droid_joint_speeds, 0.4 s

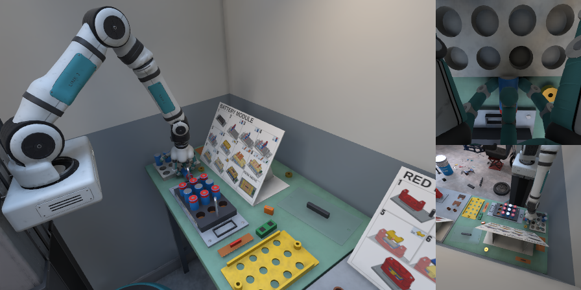R joints -17 44 116 35 21 36, 486 184 23, -1 21 -98, 62 -77 -17, 92, tips 0 -118 127, 116 -38 126, 14 18 147, 13 -17 93, -22 -7 147. Torso joints 801. Base. Camera 234 -721 656, 38 78 -49, 87 -48 -10

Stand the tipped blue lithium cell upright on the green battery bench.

[0.01, -0.03, 0.01, -0.03, 0.02, 0.02, 0.51, 0.000, 0.000, 0.000, 0.000, 0.000, 0.000, -0.003, -0.003, -0.002, 0.000, 0.000, 0.000, 0.002, 0.002, -0.002, 0.000, 0.000, 0.000, 0.000]
